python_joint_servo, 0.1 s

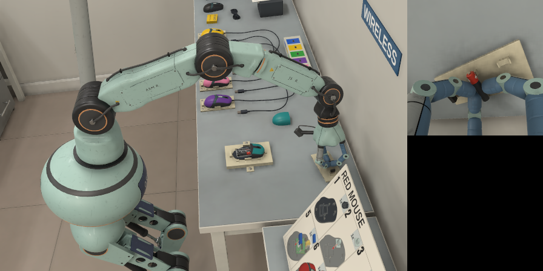R joints 3 55 58 -14 55 -32, 637 -86 13, 3 -21 -98, 80 60 -11, 7, tips 0 -8 133, 16 9 133, -7 3 134. Torso joints 228. Camera 288 -1112 1083, -2 76 -65, 99 -7 -11
arm.servo_j([0.048, 0.961, 1.017, -0.252, 0.966, -0.558])
arm.gripper.move(0.007)
arm.move_thumb(0.000, -0.008, 0.133)
arm.move_index(0.016, 0.009, 0.133)
arm.move_middle(-0.007, 0.003, 0.134)
torso.move(0.228)

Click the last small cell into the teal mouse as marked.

arm.servo_j([0.048, 0.948, 1.021, -0.251, 0.975, -0.561])
arm.gripper.move(0.000)
arm.move_thumb(0.000, -0.003, 0.128)
arm.move_index(0.007, 0.004, 0.127)
arm.move_middle(0.000, -0.001, 0.127)
